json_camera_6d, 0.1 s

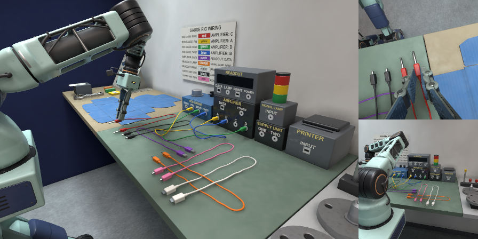R -257 -20 917, -25 96 13, -62 -26 74, 12. Base. Camera 355, -3 -94 -35
{"arm": {"position": [-0.257, -0.020, 0.917], "rotation": [-0.742, -0.106, -0.662, -0.621, -0.264, 0.738], "gripper": 0.012}, "base": [0.000, 0.000, 0.000]}

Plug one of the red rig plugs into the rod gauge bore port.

{"arm": {"position": [-0.252, -0.032, 0.915], "rotation": [-0.790, -0.128, -0.599, -0.550, -0.284, 0.786], "gripper": 0.000}, "base": [0.000, 0.000, 0.000]}
